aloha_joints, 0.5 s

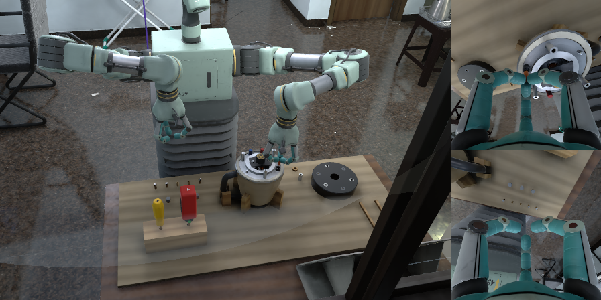R joints 127 30 -103 126 -88 93 -14, 343 -98 275, 0 0 -100, -24 -97 0, 19, tips 0 -17 132, 16 8 132, -16 9 133. L joints 112 51 -104 120 -109 104 -45, 418 239 206, 0 -1 -100, 19 -98 1, 4, tips 0 11 132, 9 -5 133, -8 -4 133. Torso joints 303. Base. Camera 1312 -103 1046, -75 14 -65, 16 99 3
[1.960, 0.892, -1.819, 2.093, -1.901, 1.809, -0.783, 0.03, 0.000, 0.011, 0.132, 0.009, -0.005, 0.133, -0.008, -0.004, 0.133, 2.209, 0.519, -1.796, 2.207, -1.542, 1.616, -0.245, 0.13, 0.000, -0.017, 0.132, 0.016, 0.008, 0.132, -0.016, 0.009, 0.133, 0.303, 0.000, 0.000, 0.000]

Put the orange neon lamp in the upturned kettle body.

[1.926, 0.898, -1.826, 2.107, -1.924, 1.780, -0.759, 0.00, 0.000, 0.006, 0.129, 0.000, 0.000, 0.126, 0.000, 0.001, 0.126, 2.209, 0.519, -1.795, 2.207, -1.542, 1.616, -0.245, 0.13, 0.000, -0.017, 0.132, 0.015, 0.008, 0.132, -0.016, 0.009, 0.133, 0.303, 0.000, 0.000, 0.000]
